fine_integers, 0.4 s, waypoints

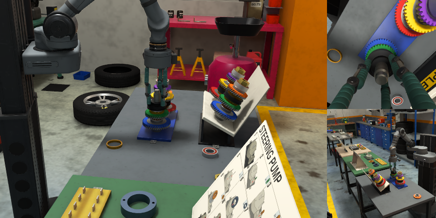R 443 -173 101, 0 0 -100, 45 89 0, 47. Base. Camera 216 -1430 583, 18 91 -38, 98 -19 2
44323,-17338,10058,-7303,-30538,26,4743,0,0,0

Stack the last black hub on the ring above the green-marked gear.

44319,-17329,7787,-7284,-30560,24,3923,0,-18,1
